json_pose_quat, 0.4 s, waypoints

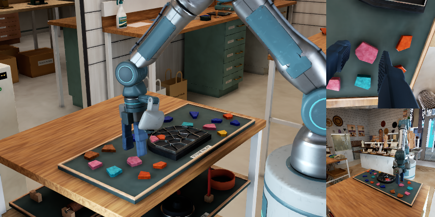R 554 -6 938, -11 7 -99, -85 51 13, 54. Base. Camera 134 1070 1516, 29 -89 -35, -95 -30 -1
{"arm": {"position": [0.554, -0.006, 0.938], "rotation": [0.032, 0.492, -0.868, -0.058], "gripper": 0.054}, "base": [0.000, 0.000, 0.000]}

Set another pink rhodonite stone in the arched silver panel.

{"arm": {"position": [0.555, -0.007, 0.908], "rotation": [0.027, 0.492, -0.868, -0.058]}}
